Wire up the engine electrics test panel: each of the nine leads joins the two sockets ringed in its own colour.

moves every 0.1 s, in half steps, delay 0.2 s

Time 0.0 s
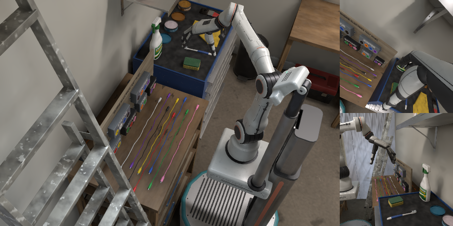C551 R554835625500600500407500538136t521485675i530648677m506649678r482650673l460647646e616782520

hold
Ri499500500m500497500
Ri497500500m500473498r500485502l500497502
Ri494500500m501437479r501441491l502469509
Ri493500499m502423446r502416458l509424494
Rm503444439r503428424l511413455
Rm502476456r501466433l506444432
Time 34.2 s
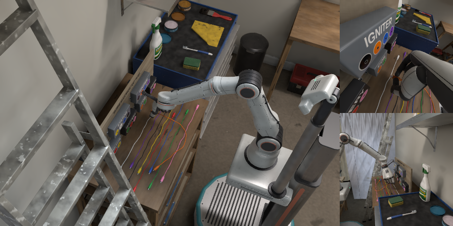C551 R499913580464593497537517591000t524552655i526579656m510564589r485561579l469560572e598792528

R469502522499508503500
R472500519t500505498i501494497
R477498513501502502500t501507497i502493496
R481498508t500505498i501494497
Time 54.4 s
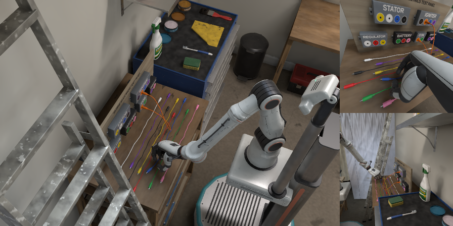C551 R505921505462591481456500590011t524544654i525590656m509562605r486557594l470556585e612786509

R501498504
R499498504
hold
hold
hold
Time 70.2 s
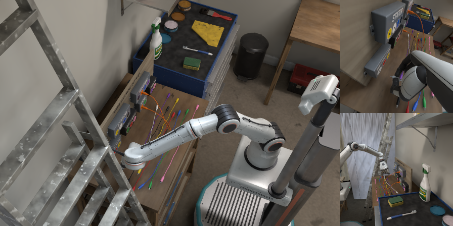C551 R466913500462593498537517591000t526551654i526577657m509565588r486561579l469560572e574813498

R468494518
R463496522
R468498518t502506497m500499501
R476496512t501505497
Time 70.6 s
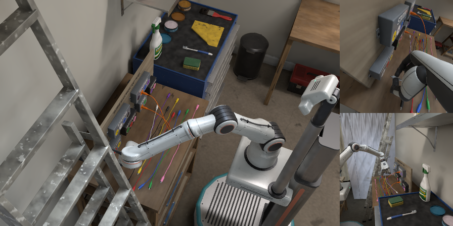C551 R460913503462592498537517591000t526551654i526577657m509565588r486561579l469560572e571817498

R484496509
R488498508
R490498507
hold
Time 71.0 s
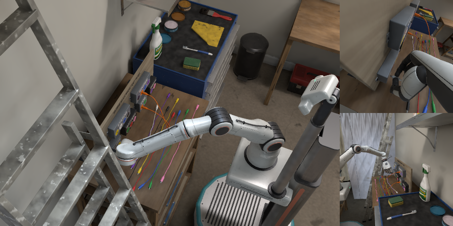C551 R455913505462592498537517591000t526551654i526577657m510564589r486561579l469560572e568820499

Rt502506497i501496498
Rt502508496i501494497
Rt502509496i501493497
Rt502510495i501492496
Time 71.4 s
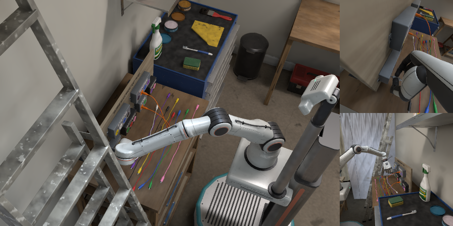C551 R455913505462592498537517591000t526551654i526577657m509564589r486561579l469560572e568821499

R501496502t503517491i503485492m500500501r499499501l501499501
R499494503t504526485i505477485
R499492503t505528483i506475483r500500501
R499492503t505530482i506473482r500501499
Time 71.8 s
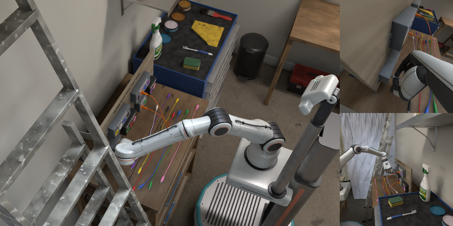C551 R455913505462592498537517591000t526552654i526577657m510564590r485560580l469559573e567821499

R499496504m500500499
R499500504l500501499
R498504507
hold
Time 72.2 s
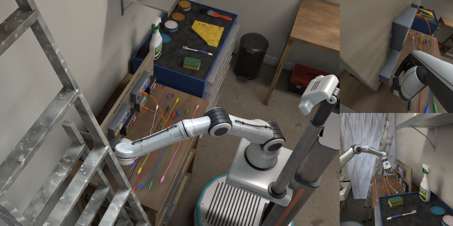C551 R455913505462592498537517591000t526552655i526577657m510564589r486561580l469559573e567821499

hold
R499496504
R501494504
hold
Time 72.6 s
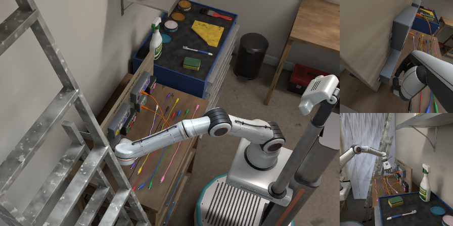C551 R454913505462592498537517591000t526552655i526577657m510564589r486561579l469560572e567821499

hold
R499496504
R501494504
R501492504
R501492504
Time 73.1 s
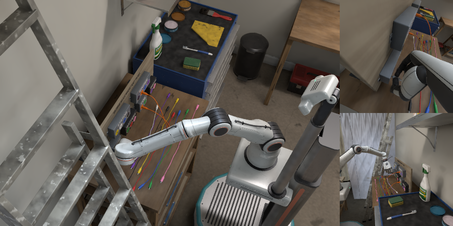C551 R454913505462592498537517591000t526552655i526577657m510564589r486561579l469560572e567821499

R501490504501502502500
R501492504t506530480i506474483
R502498506
R500500506
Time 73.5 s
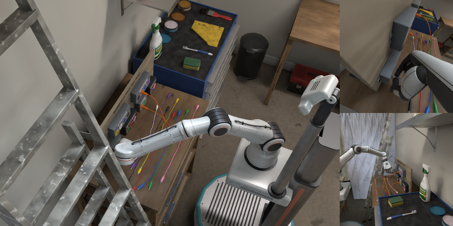C551 R454913505462592498538517591000t526552655i526576657m510564589r486561579l469560572e567821499

R500502506
R498500507499500498500
R495496506499500496500
R491496505497502497500
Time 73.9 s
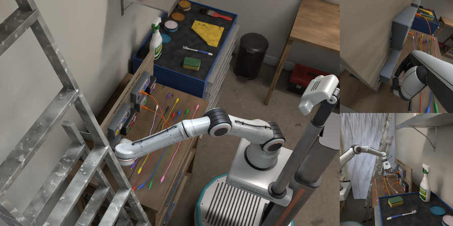C551 R454913505462592498537517591000t526552655i526576657m510564589r486561579l469560572e567821499

R484496509
R483496512500500500500
hold
Rt503528483i506472480
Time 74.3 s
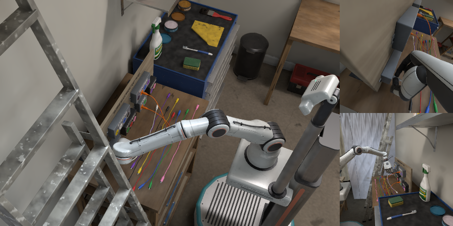C551 R453913506464593497539518590000t525552655i526577658m510564589r486561579l469560572e565824499

hold
hold
R495496504t502515492i503485491
R499496503t501500500i500499500
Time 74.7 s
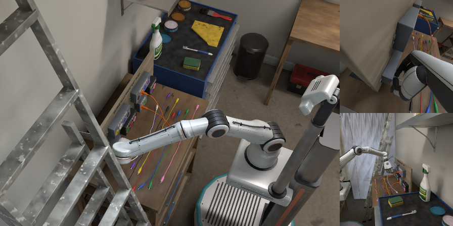C551 R453913506463593498539517591000t525552655i526576658m510564589r486561579l469560572e565824499

R503496501t501499500i500501500
R506496500t501498500i500502500
R512492498i500502500
R518484497t500497500i499503500
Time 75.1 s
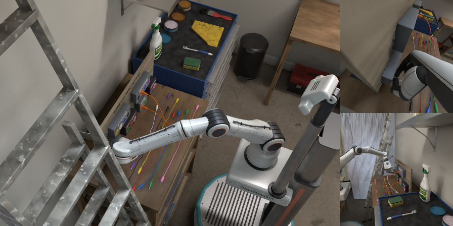C551 R453912506463593498538517591000t525550655i526578658m510564589r486561579l469560572e566823499

R533476492t499493499i498510499m500499506r500498505l501498504
R546474488t499499500i499504499m500498510l500498504
R561476479502494499500t499497500i499506499m500497511r500497510l501497508
R566482471504484499500t499500500m499500509l501499504
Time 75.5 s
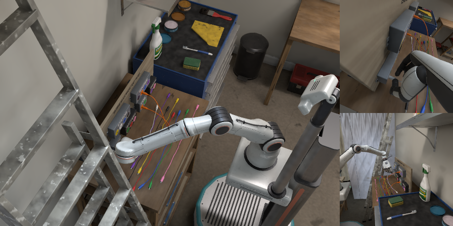C551 R459909504463593498538518591007t525545654i525585657m510562594r486559583l469558575e571816499

R556492470508472500500i500503500m499500503r500500505
R538502474511464501500m499500503r500500503l500500502
R528510475513460500500t500499500i500501500m500500503r500500503
R524510476513458502500t500498500i499502500l500500502
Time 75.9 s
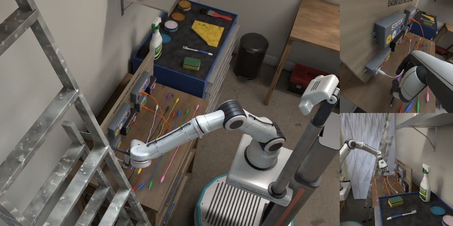C551 R471908497463593495516511598008t524545655i525588657m509561603r486558591l469557580e582805498

R524508476511458503500m500501502r500499502l501500502
R524508476510458505500t500498500l501500502
R524510476511458507500
R525514473511456507500t500498500i500501499l500499502
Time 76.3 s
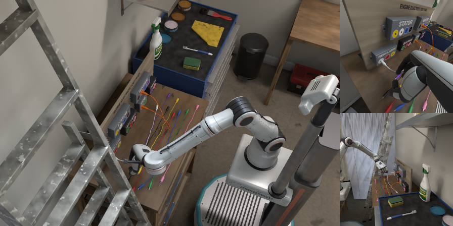C551 R475910492463592492488503599011t524543654i524590657m509561605r486557593l470556583e590799498

R528516470509458508500
R530522468507460508500i500501500
R531528465506466506500i500501500
R533532465504472505500l501500500
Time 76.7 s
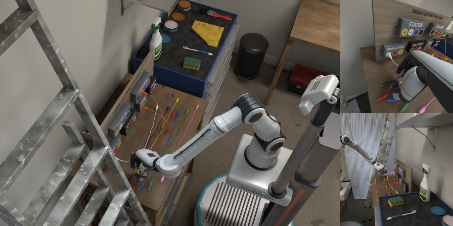C551 R480914485461591487457495590014t524542654i525591656m509562605r486557594l469556584e597795499

R527528473501484504500
R517522482
R510512491
R504504499500500500500
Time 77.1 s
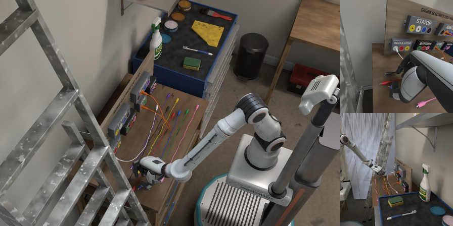C551 R485920479460590484446491584014t524541654i525592656m509562605r486557594l470556584e598795497

hold
hold
hold
hold
R489502493503496501500
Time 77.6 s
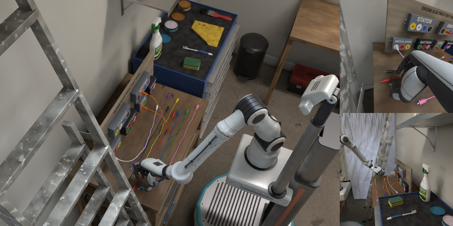C551 R485921478460590484446491584014t524541654i525592656m509562605r486557594l470556584e597795497

R477510486506490505500
R469522480508486506500t501503499i500498499m500500499
R469528480509484508500t501501500i500499500m500500501
R476532484506488506500t500503499i500497499m500500499r500501499l500500499
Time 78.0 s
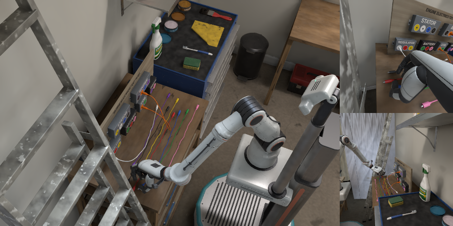C551 R481923476459590485441487579014t524542654i525592656m509562605r486557594l470556584e594798495

R489534491t501505498i501495498m500500496r500500496l500500497
R497528499499498503500t500499500i500500501m500501500r500500501l500500501
R501520502t500498501m500500502
R503510503l500500502
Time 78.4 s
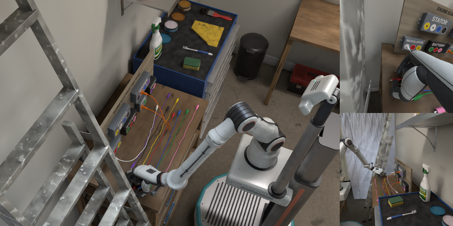C551 R477931473458589485437483575008t525546653i525588655m509562602r486557591l470556583e588802492

Rt499497502
R503508501t499502502i501494499
Rt498503502
R503508501
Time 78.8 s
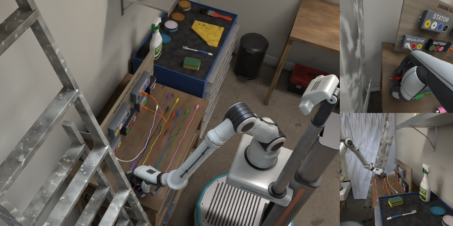C551 R477931473458589484437484576009t526546653i525590657m509561605r486557594l469556585e588803492

R501508502503500501500i500495500
hold
Rt499501501i500496500
Rt499502501i500495500
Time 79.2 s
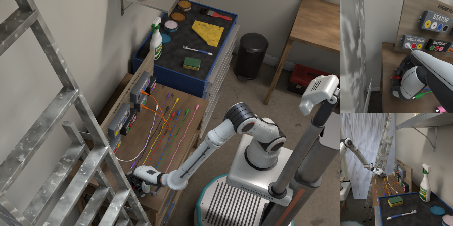C551 R477931473458589484436483575002t525549653i526583657m509561605r486557594l469556585e588803492

hold
Rt499503501i500501500
Rt499501500i501497498m500501499r500500498l501500499
Rt499502499m500500496r500500496l501500497
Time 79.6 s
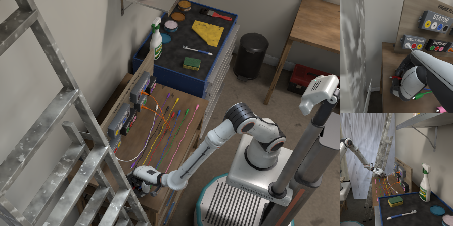C551 R477931473457589484436483575000t526551653i526580657m509561605r486557594l469556585e588803492

Rt499502500i501494498m500499495r500500496l501500496
Rt499503499m500500495r500500496
Rt499505499i500495498m500500496r500500496l500501496
Rt499506499i501494498m500500496r500501496
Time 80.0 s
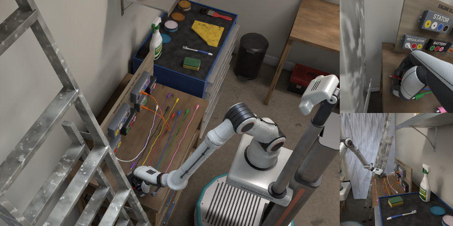C551 R477931473458589484436483575000t526551653i526578656m509561600r486557589l470556581e588803492

Rt499506498m500500496l500501497
R504504505t499507498i501493497m500501496r500501497l500501497
R509486510500502500500t499508497i501492496m500501497r499501497
R514462519499506498500
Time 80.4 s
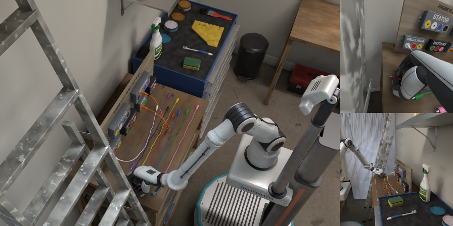C551 R477931473457589484436483575000t526551653i526578656m509562595r486557586l470557577e588803492

R513446529496518495500t501510496i502491496m500501498r499502498l500501498
R511446541491530490500
R507460542486538488500t501511495i502490495m500501497r500502498l501501498
R502470541483542486500t501512494r500502497
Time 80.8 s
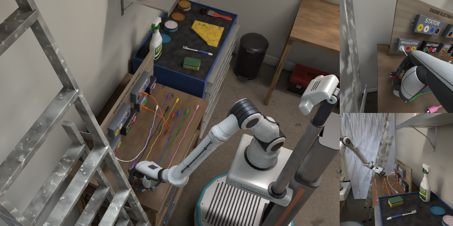C551 R479922479459590486446488583000t525552654i527578657m509563593r485559583l469558575e593798495

R502476541483544486500
R502476541482544489500m500500498l500501499
R502478539481542491500
R500478542479542492500
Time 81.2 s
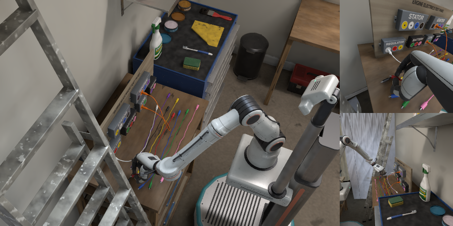C551 R480917488462592487475504597000t525552654i526578657m509564590r486561581l469559573e593797498

R502480541479542494500
R503482543480542496500
R503486543480542498500
R498492542481542500500
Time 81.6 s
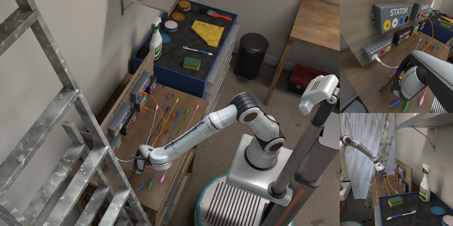C551 R480913496461591484506520598000t525552654i526578657m509564589r486561580l469560573e591797502

R486498544482538502500
R474502544484532501500
R465504536490518501500
R463504524496506501500
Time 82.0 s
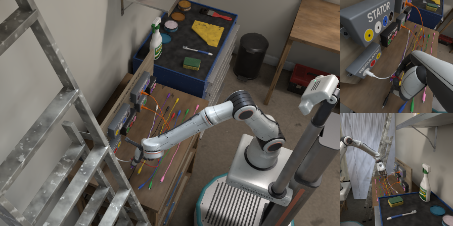C551 R476912505456588484533533588000t525552654i526578657m509564589r486561580l469560573e587799505

R475500514
R489496505
R499496503t501511495i501491496r500501499l500500499
R501498502t501507496i500495497m500501499
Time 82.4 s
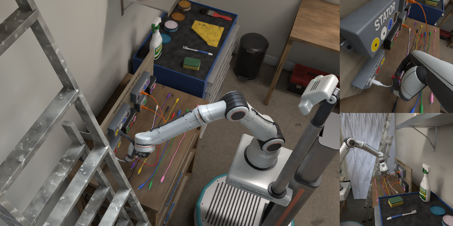C551 R470913509456588483536534587000t525552654i526578657m509564589r486561580l469560573e583802506

Rt501505497i500496498
hold
hold
Rt501506497i501496498m500500501
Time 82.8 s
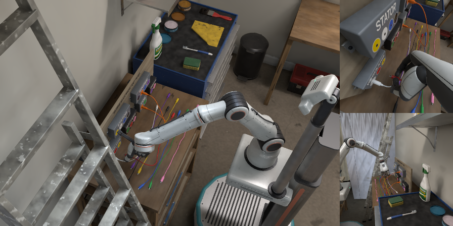C551 R470913509455588483535534587000t525551654i526578657m509565588r486562579l468560572e583803506

hold
hold
hold
hold
hold
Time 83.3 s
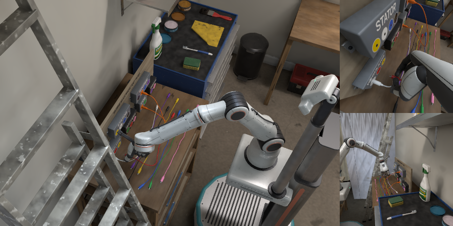C551 R470913509455588483535534587000t525552654i526578657m509565589r486562579l468560572e583803506

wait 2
R484496509501502502500
R468494518502504506500
R462496520502504506500
R469496516t501507496
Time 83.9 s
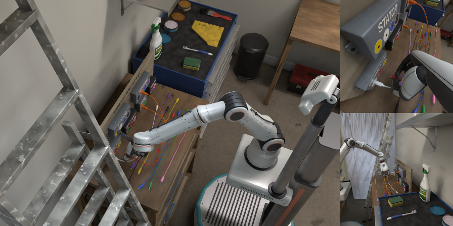C551 R466913511454587485536534587000t525552654i526578657m509565589r486562579l468560572e581804507

R476496512t501507497
R484498509t501506497
R490498507
R492496507
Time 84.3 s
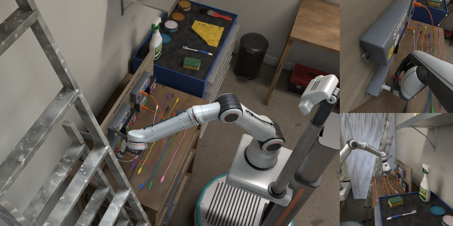C551 R460913513453587485537534586000t525552654i526578657m509565589r486562579l468560572e577808507

R495498504
hold
Rt502507496i501494497
Rt502509496i501493497
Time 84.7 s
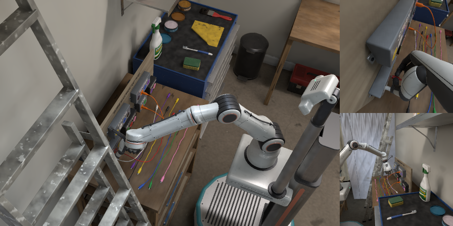C551 R459913514453587485537534586000t525552654i526578657m509565589r486562579l468560572e576809507

Rt502510495i501492496
Rt503516492i503486493m500499501r500499501l501499501
R501494504t504525486i505477486m500499502l501499502
R501492504t505528483i506474483m500499501l501499501
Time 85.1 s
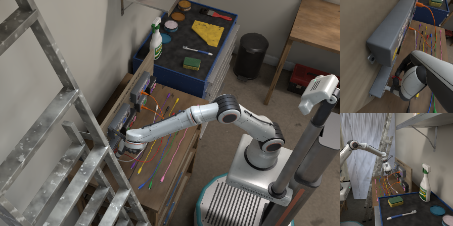C551 R459913514453587485536535586000t525552654i526579657m509564589r486561580l468560572e576809507

R499492504t505529482i505472481r500500499l501500500
Rt505530482m500500499
R499502503
R499506503r499501499
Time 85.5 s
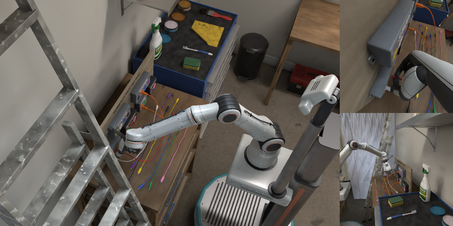C551 R459912514453587485536534587000t525553654i526578658m509563590r486561580l469559573e576808508

hold
R499502504499502498500
R499498504499504496500
R499496503499504496500
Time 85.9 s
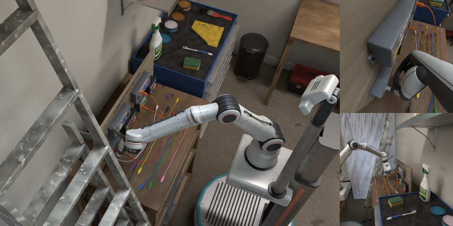C551 R458913514453587485537534586000t525553655i526578658m509563590r485561580l469559572e575809507

R497496503499504496500
R493496504499504496500
R488496508
R485496511
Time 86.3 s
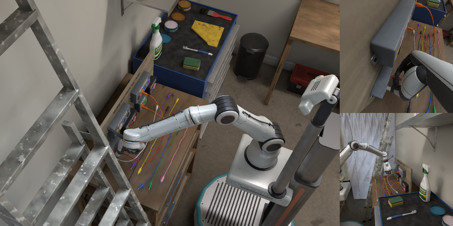C551 R458913514455588486540534585000t525553655i526578658m509563590r485561580l469559572e574811507

hold
hold
R497496505t503524486i505476484
R501496504t501509496i502490495
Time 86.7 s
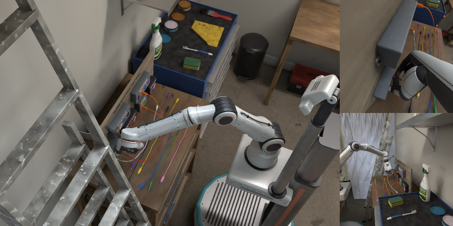C551 R457912514455588486541534585000t524553655i526578658m509563590r485561580l469559572e573812507

R503496501t500499500i500501500l500500501
R504496501t500499500l500500501
R511490501t500498500i499503500l501500500
R519484500t500497500i499503500l501500500
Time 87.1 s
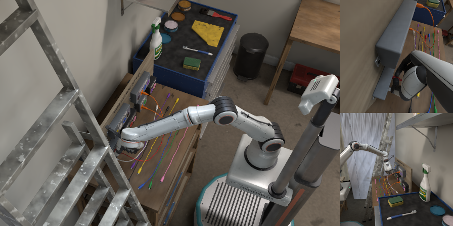C551 R457912515455588486541534585000t524551655i526579658m509563590r485561580l468559573e573812507

R534478496t500495500i499506500m500500502r500499501l501499501
R549476489t500498499i500503499m500499508r501497504l500499502
R564480482504494499500t500495500i499506499m500498510r500498504l501497507
R569488481508486498500t500500499i500502499m500498510r500498509l501499505
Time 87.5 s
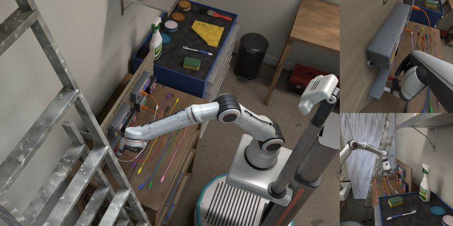C551 R465908513455588486540534585005t524548655i525584657m509562594r486559582l469558574e579806508

R560500484513476496500t500498500i499504499m500498506
R543510489518466497500m500500503r500499504l501500502
R532518488520462498500t500498500i500502500m500501503r500500503l500500502
R532520490522462497500t500498500i500502500r500500503l500500502
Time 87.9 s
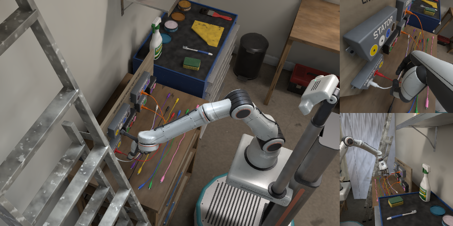C551 R476908510458590487525525593007t524546654i525588656m509560602r486558589l469557579e589798506

R532518490523462499500m499501503r500500503l500500502
R531518491522462504500t500498500r500500503l501500502
R529520491521460506500l501500502
R529520493521460506500t500498500i499501500l501500502
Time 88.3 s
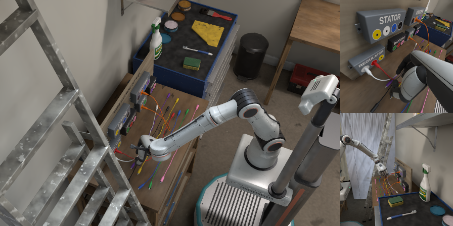C551 R482913508462592491496509600011t524544654i525590656m509562605r486558593l469556582e594795505

R531520492521462508500
R529518491520464511500r500499500l501499501
R527518492516466510500t500499500i500501500l501499501
R524514495511472509500
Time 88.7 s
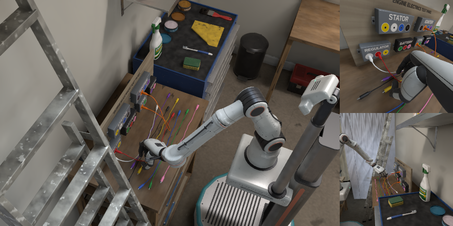C551 R488918506459591494467492594013t524542654i524591657m508562606r486558594l470556584e599792504

R518510497508478506500
R511506496506486505500
R506502500503494503500
R504500501
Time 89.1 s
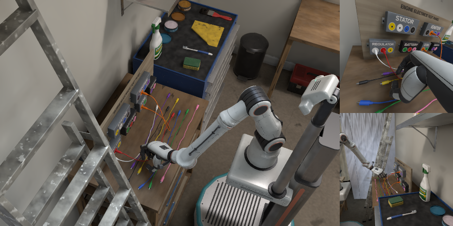C551 R491920504456589493452483586014t524542654i525592657m508562606r486557594l470555584e601791505

hold
hold
R491504497495504497500t500499500
R480510489488508495500t500498500i499502500
R470518484485512492500
